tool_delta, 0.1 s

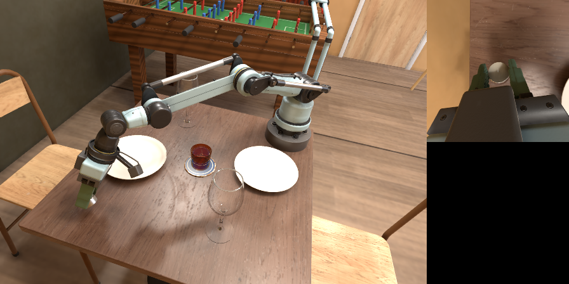R -269 561 424, -37 89 -28, -1 29 96, 36. Camera 614, 5 64 76, 100 -8 0

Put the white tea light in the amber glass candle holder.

R482507490498487517496
